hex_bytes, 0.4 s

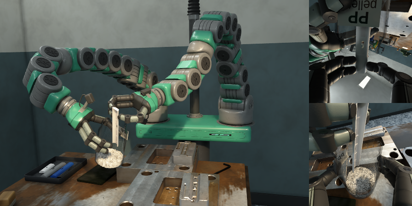R -134 254 830, 79 60 -12, -26 16 -95, 78, tips 0 -51 146, 12 44 147, -12 45 147. L -118 177 808, -72 17 -67, 68 31 -66, 18, tips 0 20 130, 12 -16 130, -12 -16 130. Camera 433, -1 18 98, 100 3 0

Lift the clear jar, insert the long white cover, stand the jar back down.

8008008008008008007EE800800800800800800800800800800800800800800800C2D8008587FF800787801800787801
